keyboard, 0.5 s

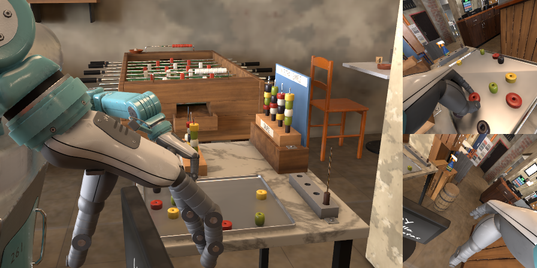R -56 216 319, 0 100 0, 100 0 9, 96, tips 15 -12 123, 21 106 124, 4 106 125. L -52 427 893, -4 93 -37, -99 0 10, 10, tips 15 -27 124, 16 -62 125, 7 -43 71. Base. Camera 447, 0 31 95, 100 1 0

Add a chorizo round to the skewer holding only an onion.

L> r15 w2 q1 x10 thumb 0 -2 0 index 0 2 0 middle 0 0 -4
